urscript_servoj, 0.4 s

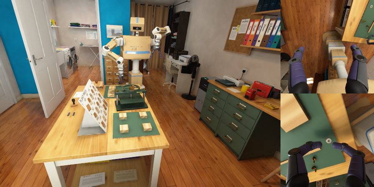R joints 70 43 -109 103 -60 -22 6, 308 -293 841, 1 0 -100, -78 63 -1, 25, tips 0 -21 130, 0 20 130. L joints 124 10 -105 90 -82 33 -102, 389 128 1183, 0 0 -100, 0 -100 0, 126, tips 0 75 146, 0 -74 147. Torso joints 618. Base. Camera 1922 -651 1464, -85 33 -41, 34 94 5
servoj([1.2253, 0.7440, -1.9014, 1.7968, -1.0506, -0.3827, 0.1079]) # right
rq_move(205) # right
set_thumb([0.000, -0.021, 0.130]) # right
set_index([0.000, 0.020, 0.130]) # right
servoj([2.1655, 0.1766, -1.8328, 1.5759, -1.4238, 0.5769, -1.7770]) # left
rq_move(0) # left
set_thumb([0.000, 0.075, 0.146]) # left
set_index([0.000, -0.074, 0.147]) # left
set_torso([0.618])
set_base([0.000, 0.000, 0.0000])

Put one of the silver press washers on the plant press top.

servoj([1.2066, 0.6858, -1.9023, 1.7515, -1.0519, -0.3774, 0.0986]) # right
set_index([0.000, 0.020, 0.131]) # right
set_base([0.000, 0.000, 0.0002])
